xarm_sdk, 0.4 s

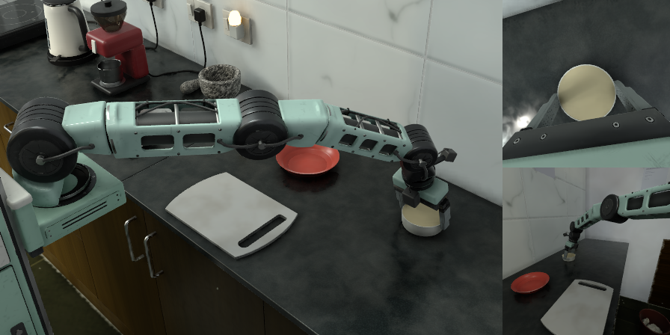R 879 -510 840, 31 0 -95, 0 -100 0, 98. Camera -147 -1098 1790, 54 61 -58, 73 -68 -5
arm.set_servo_cartesian([878.6, -510.4, 839.9, -179.9, -17.9, 0.2])
arm.set_gripper_position(761)

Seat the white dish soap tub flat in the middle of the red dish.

arm.set_servo_cartesian([877.7, -471.0, 895.5, -180.1, -18.1, 0.2])
arm.set_gripper_position(742)
